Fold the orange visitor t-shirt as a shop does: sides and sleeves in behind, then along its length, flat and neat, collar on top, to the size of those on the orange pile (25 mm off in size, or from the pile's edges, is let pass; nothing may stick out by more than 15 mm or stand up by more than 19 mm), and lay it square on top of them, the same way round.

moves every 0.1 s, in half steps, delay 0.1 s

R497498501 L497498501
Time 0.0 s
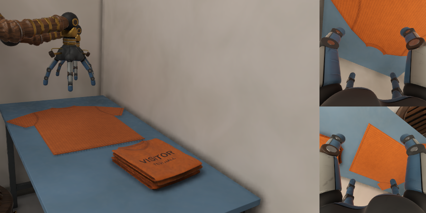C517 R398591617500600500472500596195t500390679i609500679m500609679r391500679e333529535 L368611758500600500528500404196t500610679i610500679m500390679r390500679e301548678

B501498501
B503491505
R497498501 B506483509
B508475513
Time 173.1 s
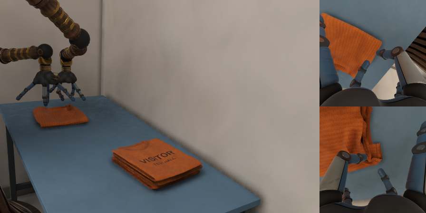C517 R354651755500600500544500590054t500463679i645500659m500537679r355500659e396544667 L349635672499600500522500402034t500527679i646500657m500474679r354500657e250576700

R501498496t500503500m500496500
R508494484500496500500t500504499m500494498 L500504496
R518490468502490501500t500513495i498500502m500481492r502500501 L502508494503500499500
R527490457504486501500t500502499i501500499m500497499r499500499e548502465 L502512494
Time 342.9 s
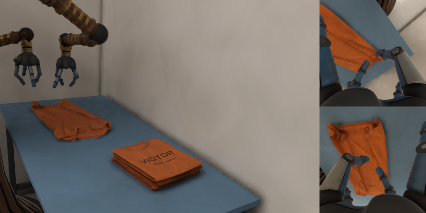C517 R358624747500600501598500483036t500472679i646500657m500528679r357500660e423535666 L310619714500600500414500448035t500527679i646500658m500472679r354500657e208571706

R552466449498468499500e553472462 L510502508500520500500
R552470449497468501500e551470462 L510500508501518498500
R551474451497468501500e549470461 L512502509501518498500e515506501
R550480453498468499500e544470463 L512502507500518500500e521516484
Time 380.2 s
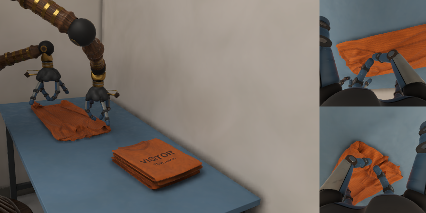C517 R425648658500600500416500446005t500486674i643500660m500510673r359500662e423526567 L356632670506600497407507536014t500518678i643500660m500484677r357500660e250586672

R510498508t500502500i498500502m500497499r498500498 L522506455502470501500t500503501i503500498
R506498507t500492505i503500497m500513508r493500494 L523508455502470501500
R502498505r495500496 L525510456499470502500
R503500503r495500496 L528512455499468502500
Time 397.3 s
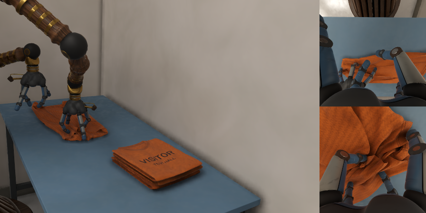C517 R394668655500600501419500442057t500463677i621500674m500539676r379500675e414541570 L341633651500600500402500520030t500525678i646500658m500475679r354500657e242586677

Ri508500495m500504502r491500495
Ri511500494r489500494
R498502499t500499501i511500493m500503502r490500494
Ri509500494r491500494
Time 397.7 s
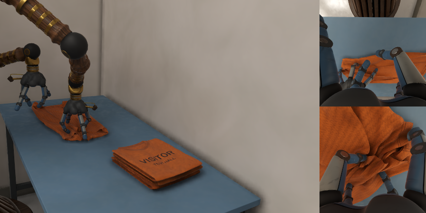C517 R395668656500600501419500442059t500462678i630500670m500541677r370500670e415541570 L341633651500600500402500520030t500525678i646500658m500475679r354500657e242586677

Ri507500495m500503502r493500495
Ri506500496r494500496
R498500499i505500497r496500497
R498490499i503500498r497500497
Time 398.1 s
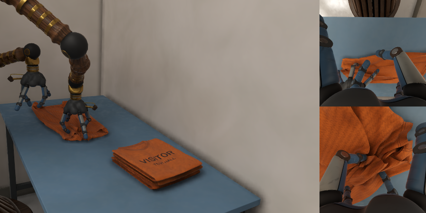C517 R395668656500600501419500442060t500462678i639500663m500541677r360500663e415541570 L341633651500600500402500520030t500525678i646500658m500475679r354500657e242586677

R496478500i502500498r497500497
R496470500i502500498r498500498
R498466499498500499500i501500499r498500499
R498466499i501500499
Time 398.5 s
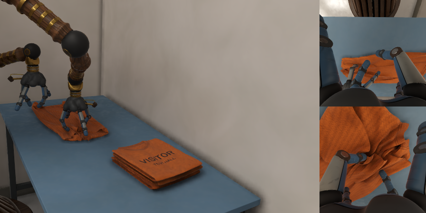C517 R395662656500600500419500442063t500461679i642500661m500544679r357500660e417538569 L341633651500600500402500520030t500525678i646500658m500475679r354500657e242586677

R497466501t500495500i504500497r497500497
R497464501t500489500m500506500 L497500501
R500464500t500485500m500512500
R504460501t500483500m500516500
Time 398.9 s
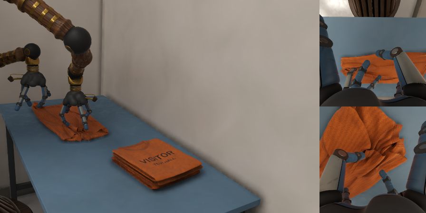C517 R395655656500600500419500442074t500453679i646500658m500547679r355500658e419535568 L341633652500600500402500520030t500525678i646500658m500475679r354500657e242586677

R509456504t500483500m500517500
R521452506t500483500m500518500
R531452510t500483500m500518500
R535458509500502500500t500484500m500517500
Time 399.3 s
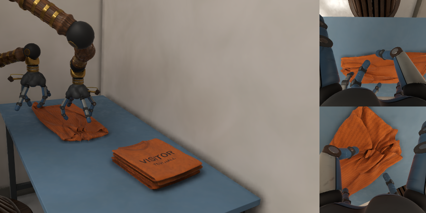C517 R399645657500600500419500442118t500431679i646500657m500568679r354500657e422529567 L341633651500600500402500520030t500525678i646500658m500475679r354500657e242586677

R537464510
R538476508498502499500
R536488507
R534496506500502500500
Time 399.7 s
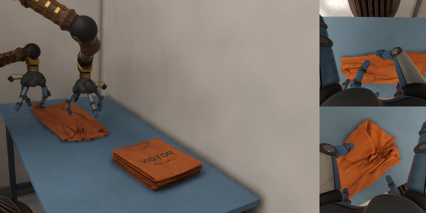C517 R408639659500600500418500443144t500418679i646500657m500581679r354500657e425524566 L341633651500600500402500520030t500525678i646500658m500475679r354500657e242586677

R536498505501504498500
R539498504501504498500
R535496503500504500500
R521498502
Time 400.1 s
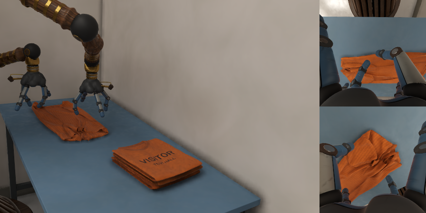C517 R417639660501600500416500445144t500418679i646500657m500582679r354500657e426522567 L341633651500600500402500520030t500525678i646500658m500475679r354500657e242586677

R504498501
hold
hold
R501500496t500505500m500497500 L511504493501492498500t500498500m500503500
R506500496t500511500m500492500 L526508488499484497500t500498499m500504498
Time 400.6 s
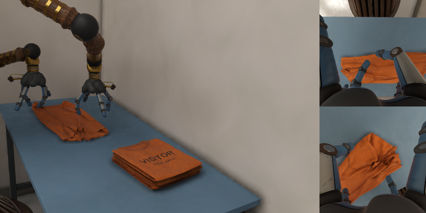C517 R418638660500600500416500446144t500418679i646500657m500582679r354500657e426522567 L341633651500600500402500520030t500525678i646500658m500475679r354500657e243587676

R510500495t500513500m500488500 L531510486499482497500t500489495i497500503m500517491r505500504
R510502495t500508500m500488500 L531510486500482496500t500497501i499500500m500502501r499500500
R508502497t500506500m500488500 L528508487500482496500t500494497i498500501m500510495r502500502
R506500496t500509500m500488500 L526510488501482496500t500504503i502500498m500493504r498500498
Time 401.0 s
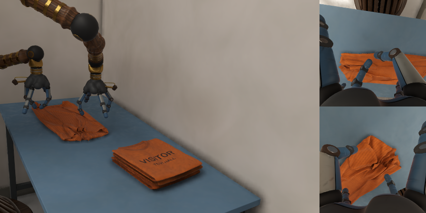C517 R421639659500600500416500446121t500431679i646500657m500571679r354500657e426522566 L348635649502600499400502507013t500517676i644500659m500485675r356500659e247587672

R506500496t500511500m500488500 L527510487500484496500t500503502m500495503
R506502496t500512500m500488500 L526510488500484494500
R506504496t500512500m500488500 L526510488502484494500
R506504496t500512500m500488500 L526510488501484496500
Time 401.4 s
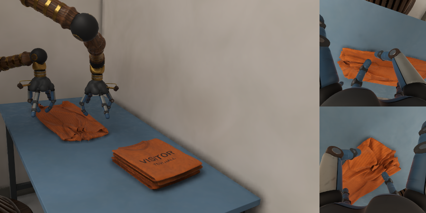C517 R423640658500600500416500446090t500445679i646500657m500554679r354500657e426522566 L355638646505600500400505492021t500521679i646500657m500480679r355500658e252587667

R506504496t500512500m500488500 L525510490500484496500
R506504496t500512500m500488500 L524508488500486496500
R503504497t500512500m500487500 L521510489501486496500
R503504497t500512500m500487500 L523510490501486496500
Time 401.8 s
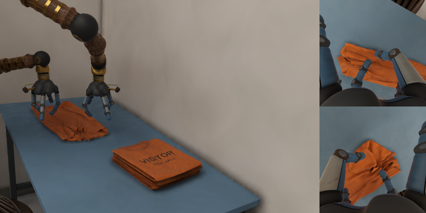C517 R425641657500600500416500446064t500459679i646500657m500542679r354500657e426522565 L361641643507600501402507482022t500521679i646500657m500480679r354500657e255586664

R503504497t500512500m500487500 L523510491500488496500
R503504497t500512500m500487500 L521510491500488496500
R503504497t500504498i499500501m500493497r501500501 L521510491502488494500
R503504497502502501500t500513493i496500503m500480489r504500504 L520510493501490496500
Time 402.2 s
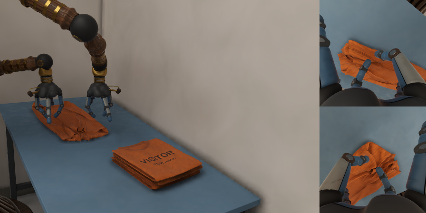C517 R426643657500600500416500446033t500474679i646500657m500526680r354500657e425522565 L367643641509600502405509471022t500521679i646500657m500480679r354500657e259586661

R501506496t500502500i499500500m500498499r499500500 L521510491501490496500
R501506496t500508497i498500501m500488495r502500502 L520510493501490496500
R501506498t500515491i494500505m500479487r506500505 L516510491501492496500
R501506498t500522486i493500506m500470478r508500506 L517510494500492496500
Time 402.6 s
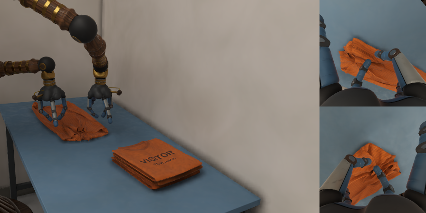C517 R427644656500600500416500446014t500482676i643500659m500515675r355500659e425523564 L372646640510599505407511464022t500521679i646500657m500480679r354500657e262585657

R498506499t500491505i504500497m500511507r497500497 L517510494501492496500
R498506499i501500499r499500499 L517510494501492496500
R499506497t500490507i506500495m500517510r493500494 L516510491501492496500
R497506497m500509505 L515510493502492494500
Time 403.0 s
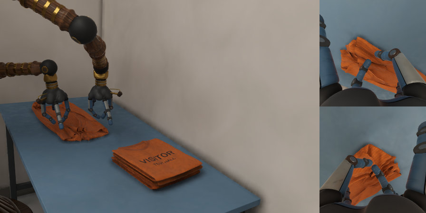C517 R428646655500600500416500447014t500481677i642500661m500514676r358500661e424524565 L377649638512599506411514457022t500521679i646500657m500480679r354500657e266584654

R497508497r496500497 L517510494502494494500
R498508499 L517512494501494496500
R500508500i501500499 L517512496501494496500
R501510498 L515512495501494496500
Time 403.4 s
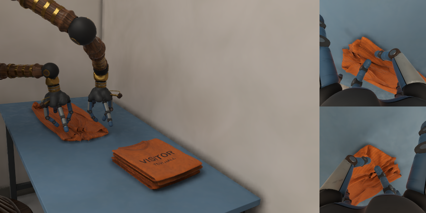C517 R428648655500600500415500447022t500479679i645500658m500520679r353500657e424525565 L381652637515599508413517453022t500521679i646500657m500480679r354500657e268583652

R499510497 L515510495501494496500
R496510499 L512510496501494496500
R498512499 L512510496501496496500
R498512499 L510512495501496496500
